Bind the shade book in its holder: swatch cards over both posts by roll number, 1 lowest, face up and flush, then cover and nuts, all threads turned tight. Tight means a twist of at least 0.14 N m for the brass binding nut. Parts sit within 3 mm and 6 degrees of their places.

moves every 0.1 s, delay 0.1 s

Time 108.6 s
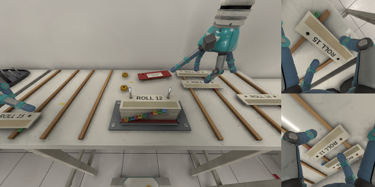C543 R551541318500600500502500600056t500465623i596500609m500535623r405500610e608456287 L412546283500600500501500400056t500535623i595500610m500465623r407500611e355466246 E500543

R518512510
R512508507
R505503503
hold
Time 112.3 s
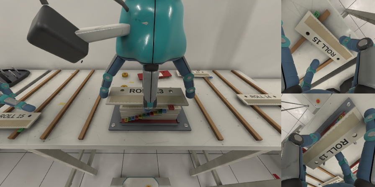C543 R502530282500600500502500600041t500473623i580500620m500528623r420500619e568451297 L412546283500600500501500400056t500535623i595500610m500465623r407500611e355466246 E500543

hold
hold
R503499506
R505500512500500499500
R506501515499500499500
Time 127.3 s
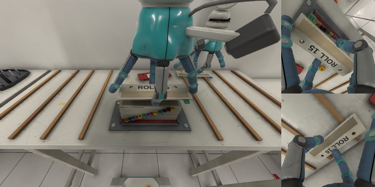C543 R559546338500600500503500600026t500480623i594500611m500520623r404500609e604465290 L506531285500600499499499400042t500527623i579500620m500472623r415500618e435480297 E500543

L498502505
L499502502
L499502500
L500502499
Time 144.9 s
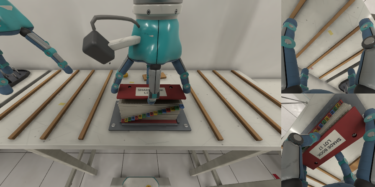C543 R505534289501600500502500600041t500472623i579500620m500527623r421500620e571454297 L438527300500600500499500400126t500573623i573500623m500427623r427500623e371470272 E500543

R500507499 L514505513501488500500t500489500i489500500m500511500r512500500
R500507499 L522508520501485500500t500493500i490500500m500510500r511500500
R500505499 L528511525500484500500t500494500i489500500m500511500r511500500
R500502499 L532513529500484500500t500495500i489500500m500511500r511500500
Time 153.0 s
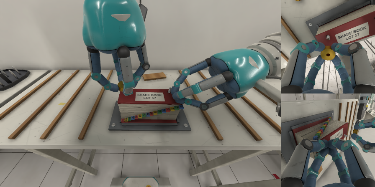C543 R520535287418557502461442571003t500492621i507500622m500508622r494500621e627471272 L491529287500600500593500536021t500517622i518500622m500483622r483500622e419484296 E500543

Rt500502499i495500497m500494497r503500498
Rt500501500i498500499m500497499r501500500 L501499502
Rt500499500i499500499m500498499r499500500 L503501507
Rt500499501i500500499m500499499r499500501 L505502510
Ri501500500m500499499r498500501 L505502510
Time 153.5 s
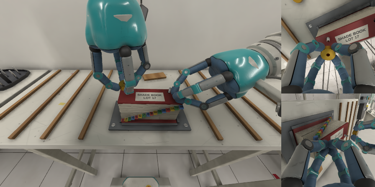C543 R520535287418557502461442571003t500492621i507500622m500509622r494500621e627471272 L492529289500600500593500536021t500517622i518500622m500483622r483500622e420484296 E500543

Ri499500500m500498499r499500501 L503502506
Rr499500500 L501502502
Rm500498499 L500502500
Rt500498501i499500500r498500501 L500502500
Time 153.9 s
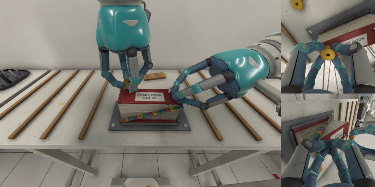C543 R520535287418557502461442571003t500492622i508500622m500509622r494500621e627471272 L493531292500600500594500535021t500517622i518500622m500483622r483500622e421485296 E500543

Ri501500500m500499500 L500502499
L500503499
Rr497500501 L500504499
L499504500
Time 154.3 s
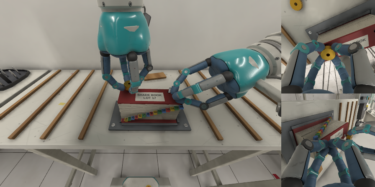C543 R520535287418557502461442571004t500492622i509500622m500510623r494500621e627471272 L493532292500600500594500535021t500517622i518500622m500483622r483500622e421485296 E500543

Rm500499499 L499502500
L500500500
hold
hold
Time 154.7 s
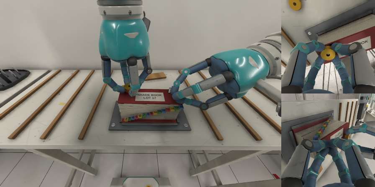C543 R520535287418557502461442571004t500492622i509500622m500510623r494500621e627471272 L493534292500600500594500535021t500517622i518500622m500483622r483500622e421486296 E500543

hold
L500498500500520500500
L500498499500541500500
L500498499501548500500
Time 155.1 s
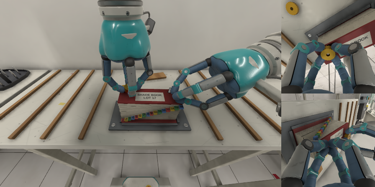C543 R520535287418557502461442571004t500492622i509500622m500510622r494500621e627471272 L493534292500600500599500515021t500517622i517500622m500483622r483500622e421486296 E500543

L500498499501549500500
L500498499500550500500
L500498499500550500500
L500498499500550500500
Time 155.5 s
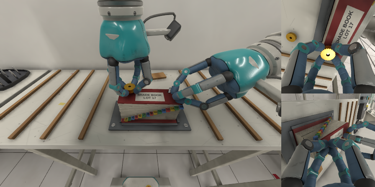C543 R520535287418557502461442571004t500492622i509500622m500510622r494500621e627471272 L493534292500600500588500453021t500517622i518500622m500483622r483500622e421481297 E500543

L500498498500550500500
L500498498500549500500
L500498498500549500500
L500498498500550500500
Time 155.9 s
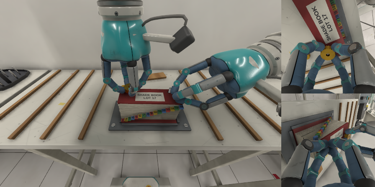C543 R520535286418557502461442571004t500492622i509500622m500510622r494500621e627471272 L493534292500600500534500406021t500517622i518500622m500482622r483500622e421478297 E500543

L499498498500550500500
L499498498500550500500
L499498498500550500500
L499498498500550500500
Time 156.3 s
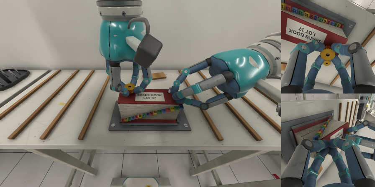C543 R520535286418557502461442571004t500492622i509500622m500510622r494500621e627471272 L493534292500600500452500412021t500517622i518500622m500482622r483500622e421475298 E500543

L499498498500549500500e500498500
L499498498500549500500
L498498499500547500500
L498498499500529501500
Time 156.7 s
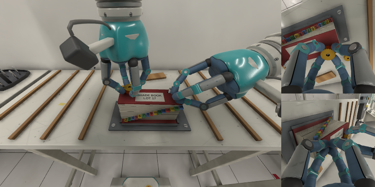C543 R520535286418557502461442571004t500492622i509500622m500510622r494500621e627471272 L493534292501600500406501467021t500517622i517500622m500482622r483500622e421474298 E500543

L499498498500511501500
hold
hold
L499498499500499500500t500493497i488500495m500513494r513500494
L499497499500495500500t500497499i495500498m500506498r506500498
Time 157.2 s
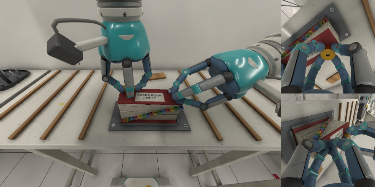C543 R520535286418557502461442571004t500492622i509500622m500510622r494500621e627471272 L493534292500600500401500484021t500517622i517500622m500482622r483500622e421473298 E500543

L499497499500476500500t500501500i501500500m500499500r499500500
L499497499500456500500t500502500i502500500m500498500r498500500
L499497499500446500500t500503500i503500500m500497500r497500500
L499498499500445500500t500504500i503500500m500497500r497500500
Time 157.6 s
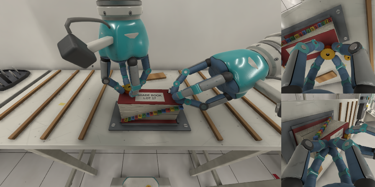C543 R520535287418557502461442571004t500492622i509500622m500510622r494500621e627471272 L493534292500600500412500452025t500519623i519500623m500480623r481500623e421473298 E500543

L500499500500444500500t500506500i505500500m500495500r494500500
Ri499500500r498500501 L500499500499444500500t500505500i505500500m500495500
L499499500499444500500r496500500
L499499499500444500500t500502500i503500500
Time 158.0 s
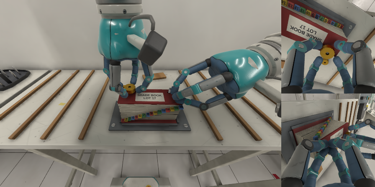C543 R520535287418557502461442571004t500492622i509500622m500510622r494500621e627471272 L493534292500600500466500406034t500524623i523500623m500476623r477500623e420476298 E500543

L500499499500444500500
L500499499500445500500
Rt500498501r497500501 L500499500500445500500
Ri501500500 L500499500500444500500
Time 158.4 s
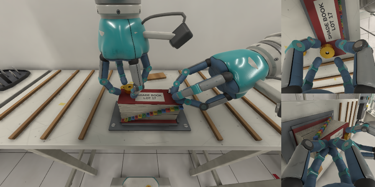C543 R520535287418557502461442571004t500492622i509500622m500510622r494500621e627471272 L493534292500600500556500417040t500526623i527500623m500473623r474500623e420479297 E500543

L499499499500444500500
L500499499500444500500
Ri499500500 L500499499500445500500e500511498
Rt500499501m500498500r499500501 L500499499500444500500
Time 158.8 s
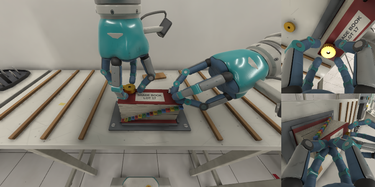C543 R520535287418557502461442571004t500492622i509500622m500510622r494500621e627471272 L493534292500600500597500476040t500527623i527500623m500473623r474500623e420482297 E500543

Rt500499500i498500499m500497499 L500499499500444500500
Rm500498499 L500499499500444500500
L500499499500444500500
Rt500498501m500499500r498500501 L501498499500445500500
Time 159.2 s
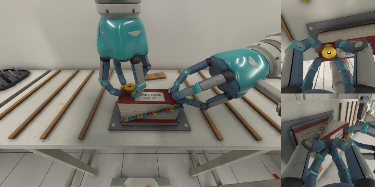C543 R520535287418557502461442571004t500492621i509500622m500509623r494500621e627471272 L493534291500600500577500564040t500527623i527500623m500473623r474500623e420486296 E500543

Rt500500501i497500499m500497498r501500500 L500499499499444500500e500500500
Rt500501500i495500498m500494497r502500499 L500499500500444500500
Ri496500498m500495497 L500499500500444500500
Ri498500499m500497499r500500499 L501499499500445500500e501500500
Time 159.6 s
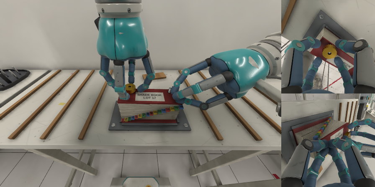C543 R520535287418557502461442571003t500492622i508500622m500509622r494500621e627471272 L493533291500600500504500600040t500527623i527500623m500473623r474500623e421488295 E500543

Rt500499500i499500499m500498499r499500500 L501499499500444500500e501496501
Ri500500499m500499500 L501499500500444500500
Rt500498501i501500500r498500501 L500499500499444500500
Rt500500501i497500499m500497498r501500500 L500498500500449500500t500497500i497500500m500504500r503500500
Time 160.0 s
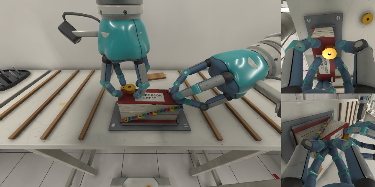C543 R520535287418557502461442571003t500492621i508500622m500509622r494500621e627471272 L493534291500600500429500570040t500527623i527500623m500473623r474500623e421489295 E500543

Rt500502499i494500497m500493496r504500498 L500499500500468500500t500489500i489500500m500512500r511500500
Lt500489500
Rt500501499i497500498m500496498r502500499 L500499499500500500500t500498500i498500500m500502499r502500500
Ri498500499m500497499r501500500 L500499499500505500500t500497498i495500497m500506497r506500497
